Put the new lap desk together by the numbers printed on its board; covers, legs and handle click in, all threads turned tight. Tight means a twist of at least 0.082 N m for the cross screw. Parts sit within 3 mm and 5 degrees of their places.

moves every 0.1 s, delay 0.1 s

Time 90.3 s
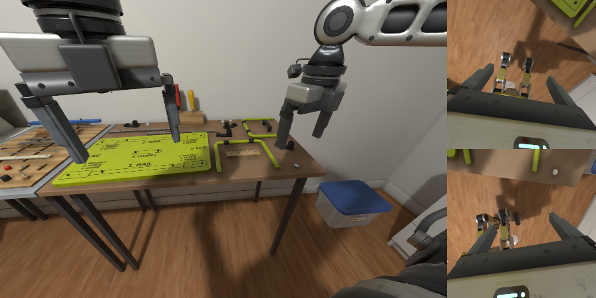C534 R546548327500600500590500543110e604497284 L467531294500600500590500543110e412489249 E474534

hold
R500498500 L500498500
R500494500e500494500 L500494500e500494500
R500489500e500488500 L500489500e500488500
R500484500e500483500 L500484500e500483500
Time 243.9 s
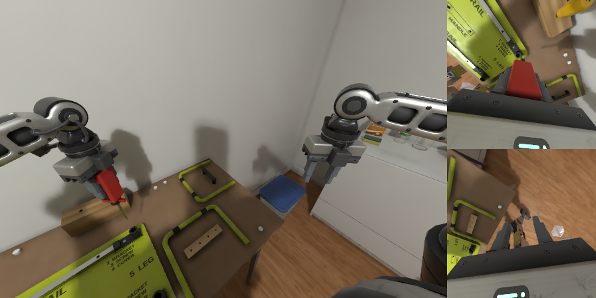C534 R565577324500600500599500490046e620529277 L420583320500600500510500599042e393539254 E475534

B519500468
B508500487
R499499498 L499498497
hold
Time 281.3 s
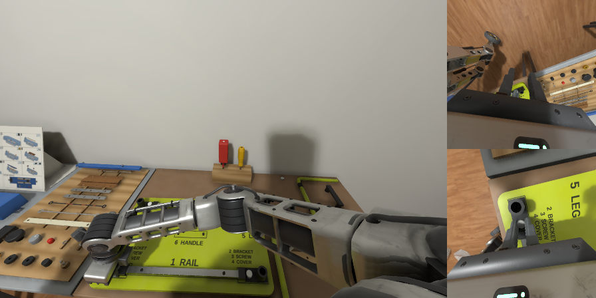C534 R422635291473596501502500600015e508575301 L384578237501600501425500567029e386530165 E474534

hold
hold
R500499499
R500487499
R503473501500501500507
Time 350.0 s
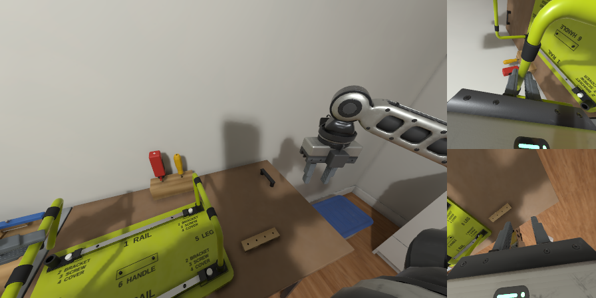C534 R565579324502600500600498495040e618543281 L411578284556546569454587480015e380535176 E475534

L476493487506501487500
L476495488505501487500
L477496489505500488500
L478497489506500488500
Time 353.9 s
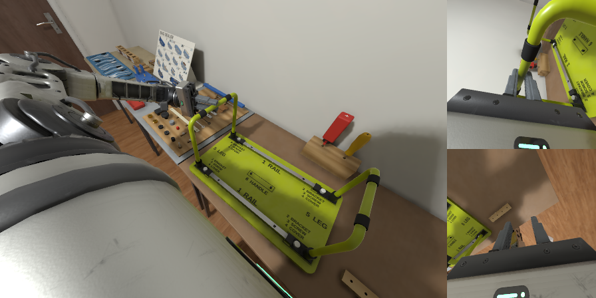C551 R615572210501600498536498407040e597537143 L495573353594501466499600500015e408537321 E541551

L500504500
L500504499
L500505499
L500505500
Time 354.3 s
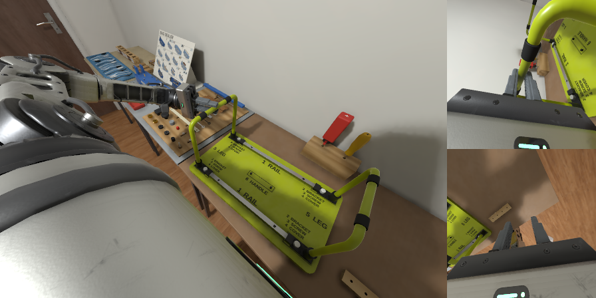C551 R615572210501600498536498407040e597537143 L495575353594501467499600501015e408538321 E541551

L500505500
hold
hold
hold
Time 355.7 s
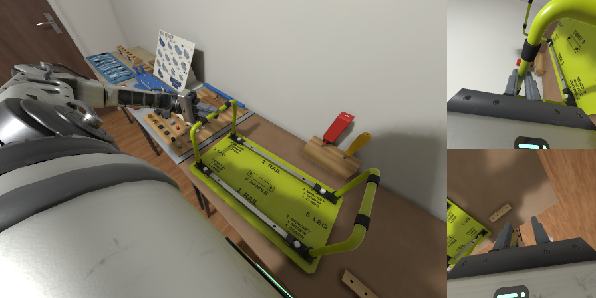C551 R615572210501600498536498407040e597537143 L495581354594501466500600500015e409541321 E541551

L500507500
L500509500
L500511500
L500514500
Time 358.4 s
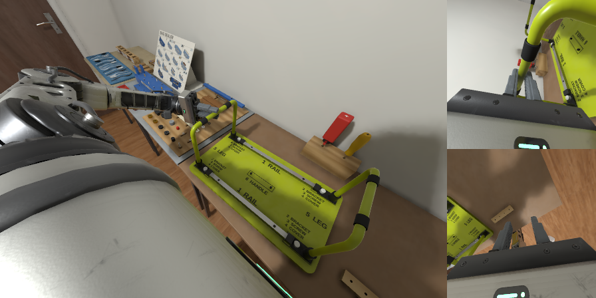C551 R619575211498600502537502407040e598539144 L495581354594498466502600499015e410543321 E541551

R510508505503498502500e502507504
R510509506503498502500e502508504
R511510507503498502500e503507505
R511510508502497502500e505508508
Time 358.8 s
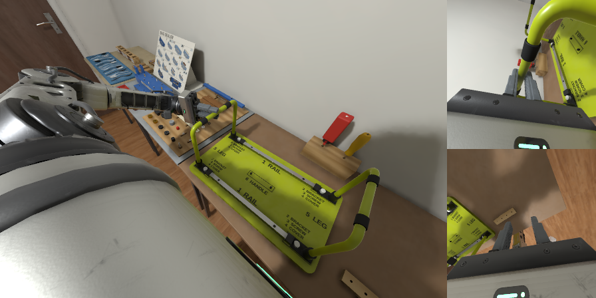C551 R623579214494600505539507408040e599542146 L495581354594498466502600499015e410543322 E541551

R512510508502496501500e505508508
R512510509503496501500e505508509
R512511510502496501500e506507510
R512511511501495501500e507506511
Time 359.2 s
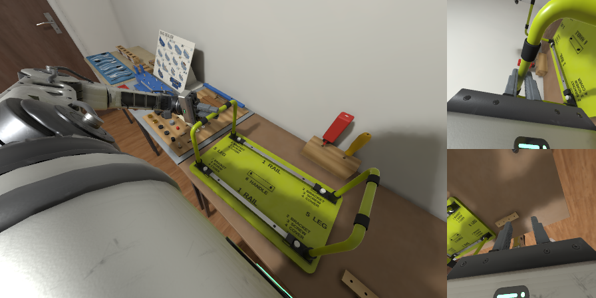C551 R629583218491599509544512411040e601545150 L495581354594498466502600499015e410543321 E541551

R512510511501495500500e507505512
R513509511501495500500e507503512
R513509510501494499500e508501513
R513508510500494499500e507500511
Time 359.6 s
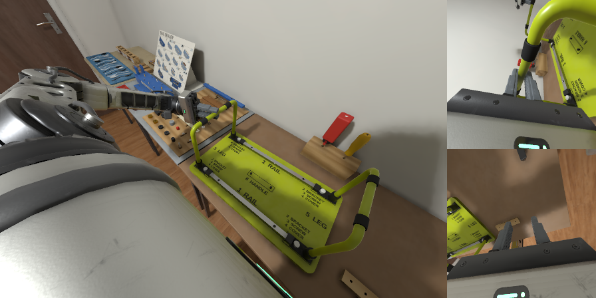C551 R634588222490599509551513415040e604548155 L495581354594498466502600499015e410543321 E541551

R513507510500495499500e508498512
R514506509499495498500e507498511
R514505507499495497500e507497511
R513503507499495497500e506494509
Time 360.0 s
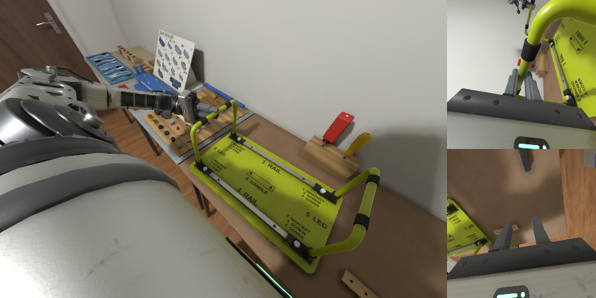C551 R640591227491599507559511420040e608547161 L495581354594498466502600499015e410543321 E541551

R513502506498495497500e506494510
R513501504498495497500e506495510
R512501503498496497500e505495508
R511500503498497497500e504493506
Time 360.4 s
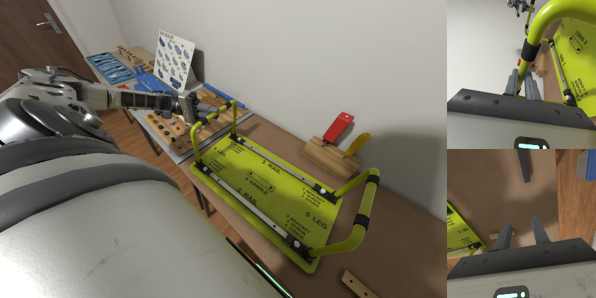C551 R646591229495600504565506424040e611545165 L495581354594498466502600499015e410543321 E541551

R510499502498497498500e503494505
R509499501499497498500e503496505
R508499500499498498500e502498504
R506499500499499498500e502496503
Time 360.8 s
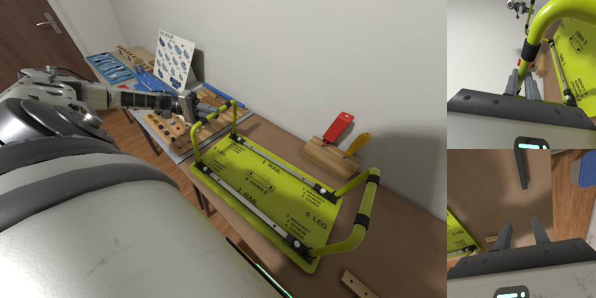C551 R650591230498600501568502427040e612543168 L495581354594498466502600499015e410543321 E541551

R504499500499499499500
hold
hold
hold
R508510505 L500499501
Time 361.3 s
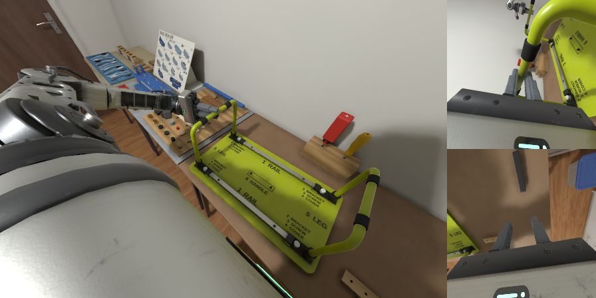C551 R652591230500600500569500428040e613542169 L495581354594498466502600499015e410543321 E541551

R517522511 L500501501500499499525
R526534518
R533541521500500499500 L498502501
R532543521 L489503503500500500500
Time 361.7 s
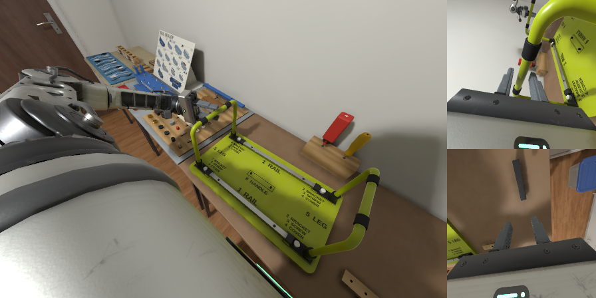C551 R659599234499600500569501428040e614546178 L495581355594497467502600499040e410543322 E541551

R529540519 L479502506
R521534515 L475501505503500507500
R512528509 L477500500507500518500
R506519503 L479498494510500527500
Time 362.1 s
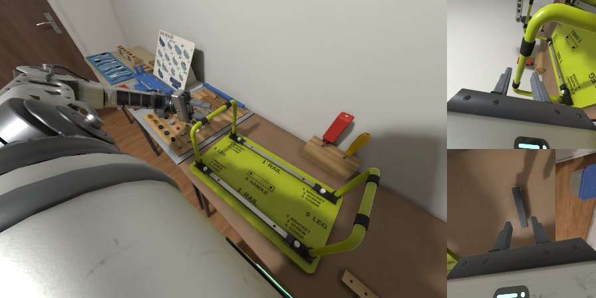C551 R670617242499600500569500428040e615553197 L488581356594502467498600501040e409540321 E541551

L481496489511500531500
R501501500 L483495487511500533500
L483495486511500533500
L483494486512500533500
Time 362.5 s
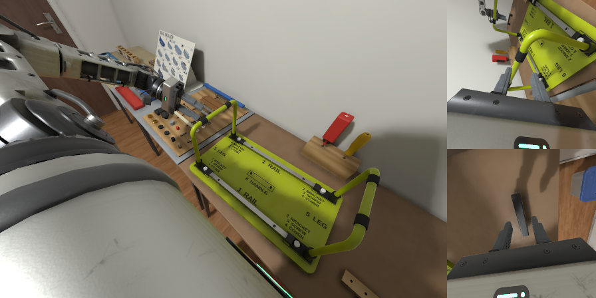C551 R672622243500600500569500428040e614554202 L479580352580553472450585518040e404510313 E541551

L483492486512500533500
L483491486512501533500
L483490486511501533500
L483490487511500531500e540447483
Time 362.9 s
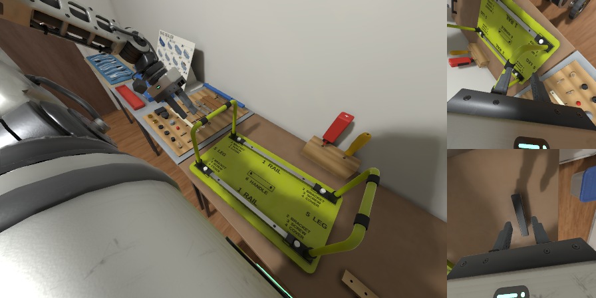C551 R672622243500600500569500428040e614554202 L472577346549586483419551529040e410490307 E541551

L484490488510500528500e533462483
L486491491508500522500e524476487
L490493494505499516500e515486492
L494496497503499509500e508493496
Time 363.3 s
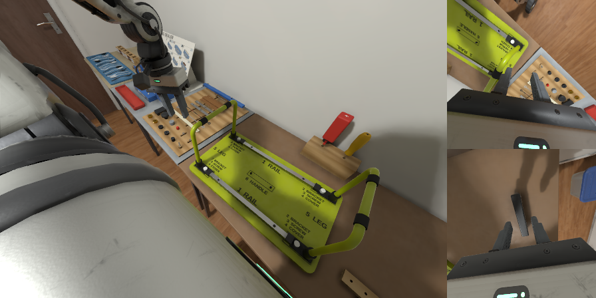C551 R672622243500600500569500428040e614554202 L465572341506600498406506534040e426471299 E541551

R500500500 Le503497499
hold
L500500500500500500500
hold
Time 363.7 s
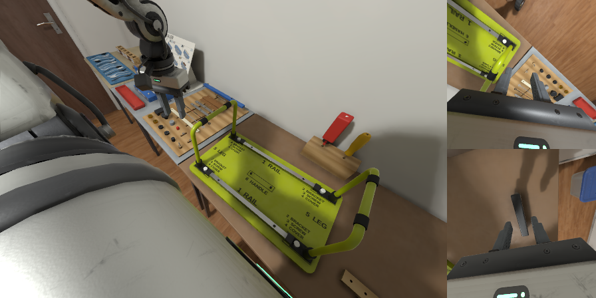C551 R672622243500600500569500428040e614554202 L464572340501600500406501533040e427470299 E541551

hold
R500507500
R499517500
R498523500
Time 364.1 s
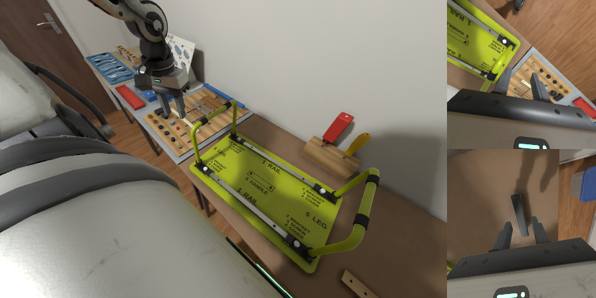C551 R672623243500600500569500428040e614554202 L464572340501600500406500533040e427470299 E541551

R499522500
R500515500
hold
R500501500500500500500
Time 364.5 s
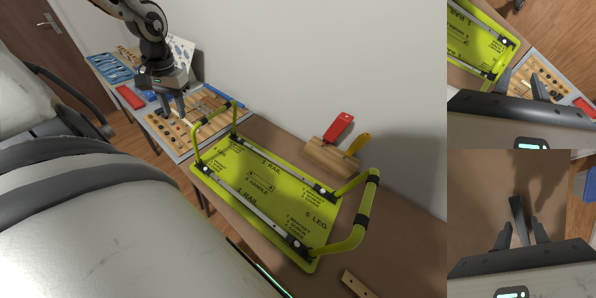C551 R671632243500600500569500428040e612557207 L464572340501600500406501533040e427470299 E541551

R500500500500500500460
hold
hold
hold
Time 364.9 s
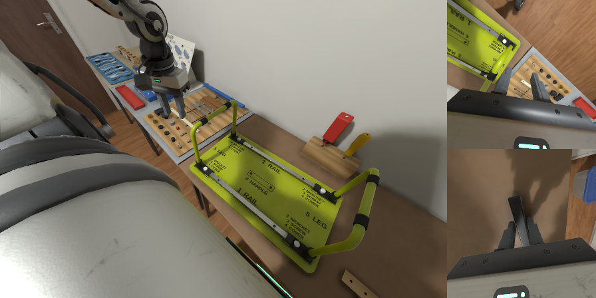C551 R671632243500600500569500428019e612558207 L464572340501600500406501533040e427470299 E541551

hold
hold
R500489500
R499477501
R492465504500497500500
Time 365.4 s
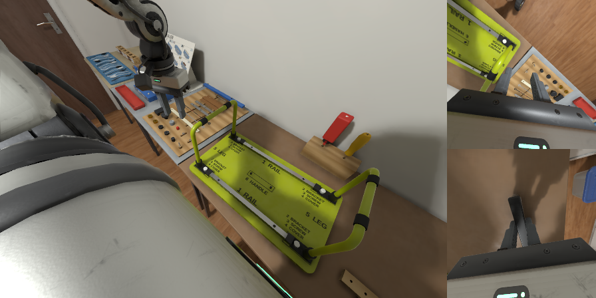C551 R671627243500600500569500428018e613556204 L464572340501600500406501533040e427470299 E541551

R483457509500493501500e507486473
R473453514500490501500e506484474
R467452518500488501500
R464452519500487501500
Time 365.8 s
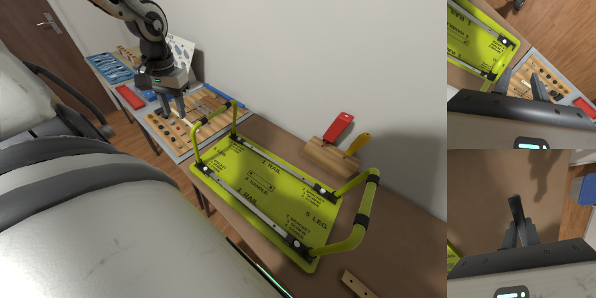C551 R661607249500600500578500438018e615550193 L464572340501600500406501533040e427470299 E541551

R463452520500488501500
R463452520500488501500
R463452520500487501500
R464452521500487500500
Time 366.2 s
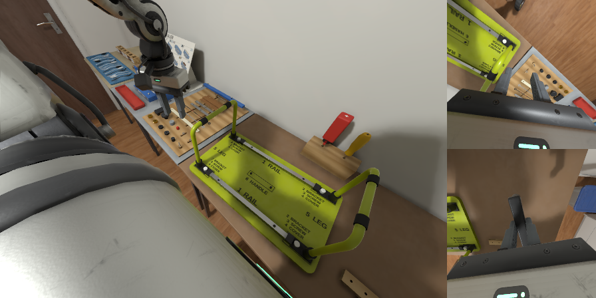C551 R647589256500600500587500451018e616547191 L464572340501600500406501533040e427470299 E541551

R464452521500487500500e504478512
R463453521500487501500e505465513
R463453520500487501500e504459514
R464453520500487501500e500458516
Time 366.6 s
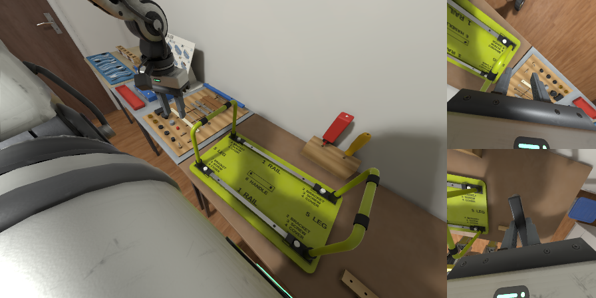C551 R631568265500600500595500470018e618537196 L464572340501600500406500533040e427470299 E541551

R464452519500488501500e497455517
R463453520500488500500e494455518
R462456521500487500500e489453520
R458467523500485500500e487461523
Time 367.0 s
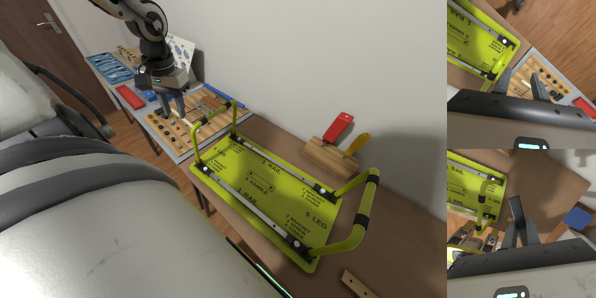C551 R615548274500600500599500489018e617518204 L464572340501600500406500533040e427470299 E541551

R453482525500484500500e487473524
R454508526500484501500e490488525
R457530524501485501500e494503524
R461542522501486501500
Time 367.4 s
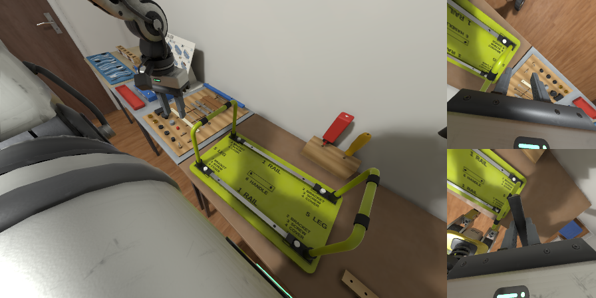C551 R595545284500600500599500512018e612505215 L464572340501600500406501533040e427470299 E541551

R463546520500487500500
R463547520500488500500
R463547520501488500500
R464546520501487500500
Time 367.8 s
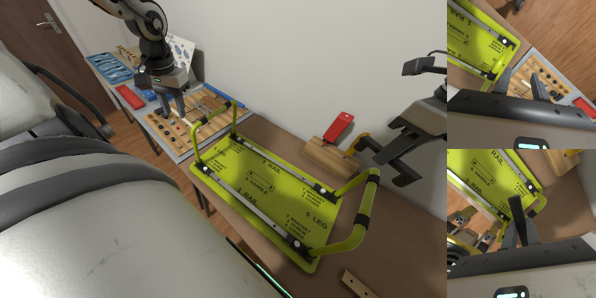C551 R578565293500600500595500531018e609512227 L464571340501600500406501533040e427470298 E541551

R464546520500487500500
R464547520500488500500
R464547520501488501500
R464546520501488501500
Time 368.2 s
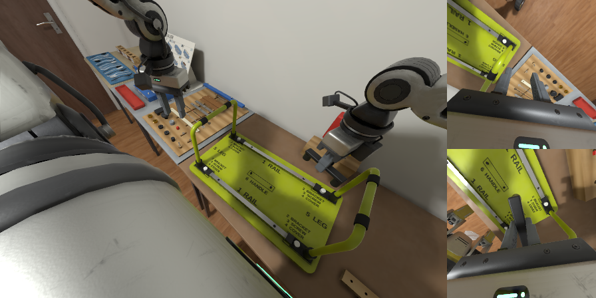C551 R560588303500600500586500551018e600526244 L464571340501600500406501533040e427470298 E541551

R464546520501487500500
R464546520500487500500
R464546520500488500500e466525524
R467545518501489500500e465524521
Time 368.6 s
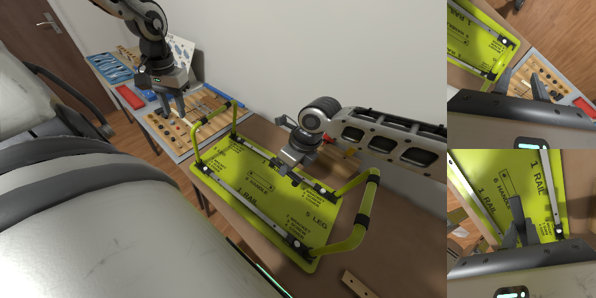C551 R546606311499600499576501565018e591535253 L464571340501600501406500533040e427470298 E541551

R473541515501490500500e468523516
R483533510501493500500
R493524505
R499513501500499500500
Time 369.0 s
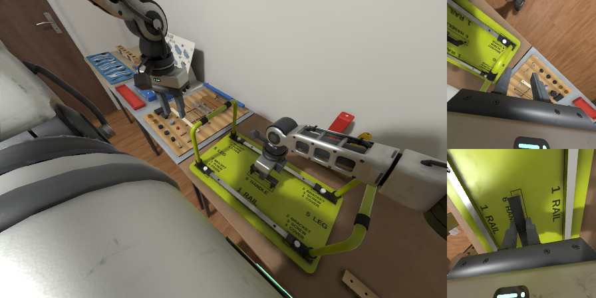C551 R536622316500600500567500574018e577545260 L464571340501600500406501533040e427470298 E541551

hold
hold
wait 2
R501501501
R501503501
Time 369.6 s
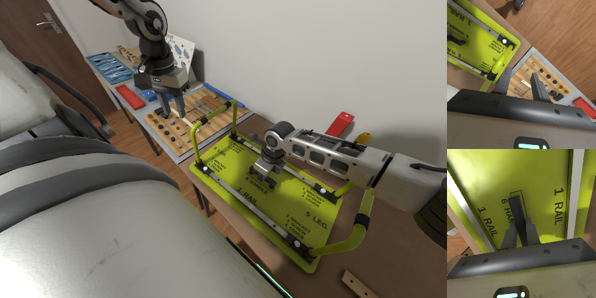C551 R536625316500600500567500574018e576547260 L464571340501600500406501533040e427470298 E541551

R500505501
R500505500
R500505500
R500505500
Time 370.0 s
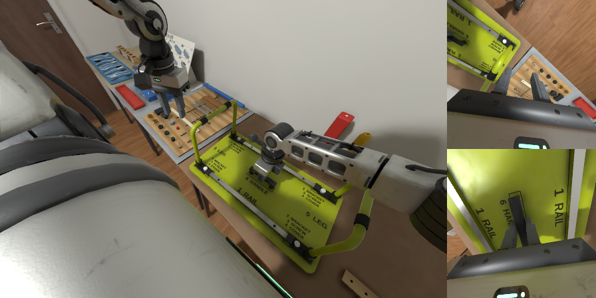C551 R536626317500600500567500574018e575548260 L464571340501600500406501533040e427470298 E541551

R500505500
R500505500
R500507500
R500509500
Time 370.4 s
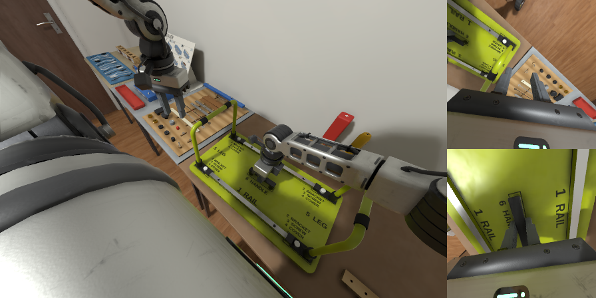C551 R536628317500600500567500574018e574549261 L464571340501600501406501533040e427470299 E541551

R500511500
R501513500
R501515500
R500501501
